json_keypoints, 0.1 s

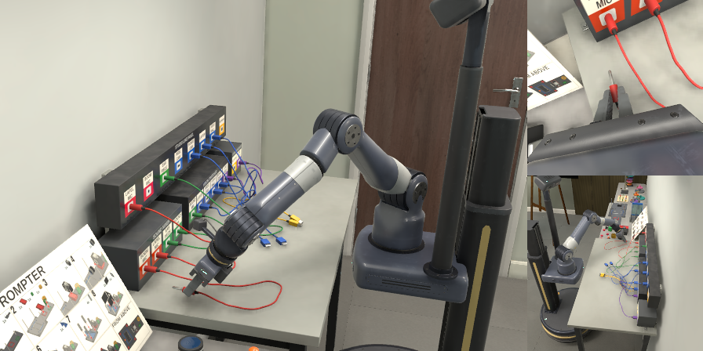R 524 470 33, 57 -7 -82, -11 -99 1, 12. Base. Camera 92 1609 758, 21 -92 -34, -97 -24 3
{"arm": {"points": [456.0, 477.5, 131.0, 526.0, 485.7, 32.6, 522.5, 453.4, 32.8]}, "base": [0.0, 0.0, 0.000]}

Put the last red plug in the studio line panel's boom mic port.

{"arm": {"points": [453.5, 463.1, 175.4, 522.8, 465.4, 77.0, 520.8, 445.4, 77.1]}, "base": [0.1, 0.0, 0.000]}
